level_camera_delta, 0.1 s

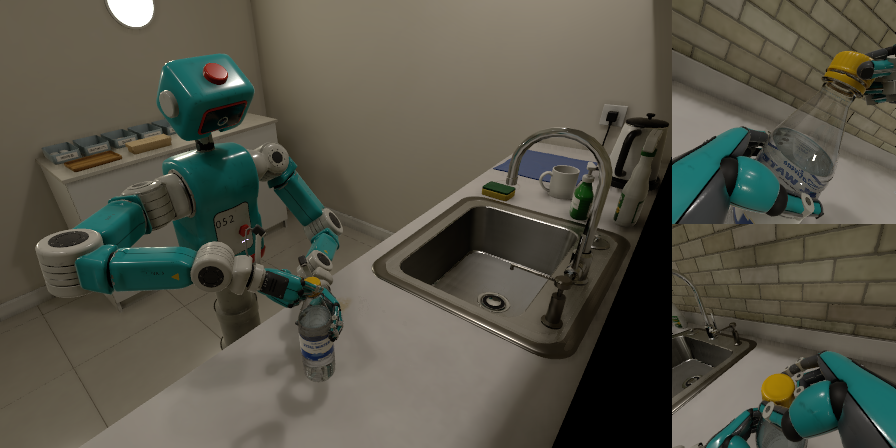R -64 406 522, 53 58 62, 76 0 -65, 14, tips 10 16 81, 10 49 82, 4 29 42, -6 27 38, -14 26 34. L -65 500 521, -44 14 -89, -90 0 44, 55, tips 9 1 83, 13 -65 83, 2 -64 84, -9 -64 81, -19 -63 71. Camera 617, -3 49 87, 100 6 0

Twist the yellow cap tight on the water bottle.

R500501501500522500486t504534479i509459473m500500500r500500500l500500500 L500499501500500500485t503454490i500526500m500512499r500508501l499501500
